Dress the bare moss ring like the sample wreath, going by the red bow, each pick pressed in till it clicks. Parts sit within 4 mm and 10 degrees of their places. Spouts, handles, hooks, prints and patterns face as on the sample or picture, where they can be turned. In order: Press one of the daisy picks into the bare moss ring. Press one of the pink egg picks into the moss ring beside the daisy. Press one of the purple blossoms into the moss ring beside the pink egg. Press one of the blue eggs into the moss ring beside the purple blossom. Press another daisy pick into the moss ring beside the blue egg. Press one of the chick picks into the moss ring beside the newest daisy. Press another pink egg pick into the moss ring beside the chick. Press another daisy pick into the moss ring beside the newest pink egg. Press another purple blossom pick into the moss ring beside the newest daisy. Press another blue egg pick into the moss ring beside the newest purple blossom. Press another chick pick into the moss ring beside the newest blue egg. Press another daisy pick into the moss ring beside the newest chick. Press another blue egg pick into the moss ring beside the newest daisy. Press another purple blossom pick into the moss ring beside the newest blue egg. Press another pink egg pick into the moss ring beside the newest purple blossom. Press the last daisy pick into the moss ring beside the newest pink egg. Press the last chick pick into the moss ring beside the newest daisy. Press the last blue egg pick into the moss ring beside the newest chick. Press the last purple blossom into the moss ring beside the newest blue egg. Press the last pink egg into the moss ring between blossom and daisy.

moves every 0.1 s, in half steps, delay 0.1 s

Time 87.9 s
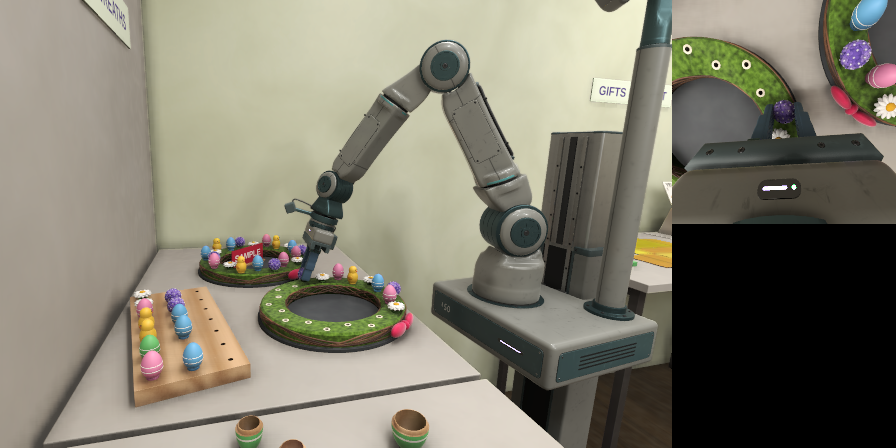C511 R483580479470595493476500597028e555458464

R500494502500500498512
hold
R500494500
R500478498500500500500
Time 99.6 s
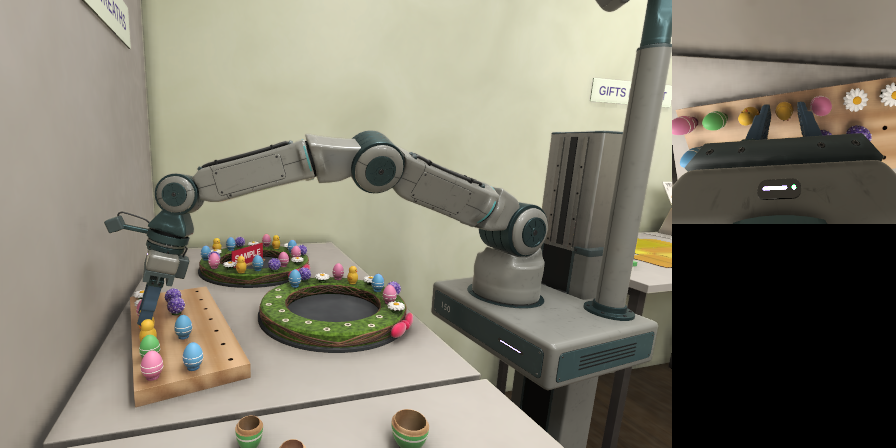C511 R415580414472595487459500591038e517507433

R500508500
hold
R500500502500500500474
hold
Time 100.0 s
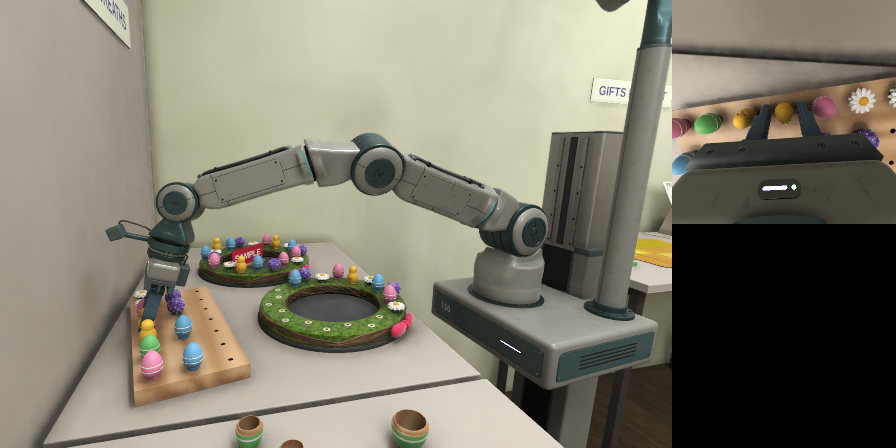C511 R415582414472595487459500591038e517508433

hold
hold
R500488500
R500466500
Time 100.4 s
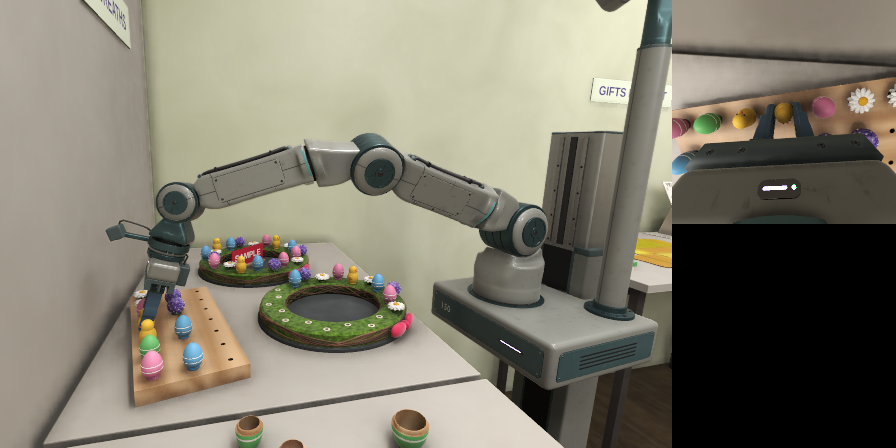C511 R415582414472595487459500591024e517508433

R504440502500504500500
R509418507500512500500
R520416519500522500500
R533432532500530500500
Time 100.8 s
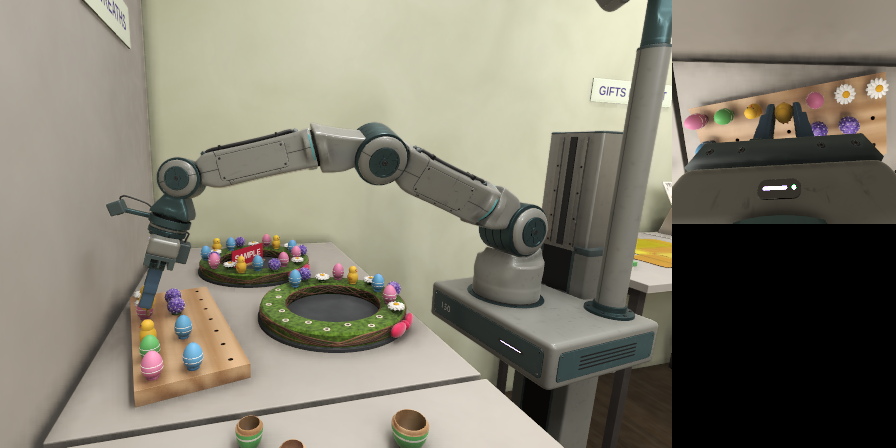C511 R416569415471595489464500593024e519503433

R545458543500536500500e551430480
R552482548502538500500e552436478
R554496552502540498500e551446480
R556500554500540498500
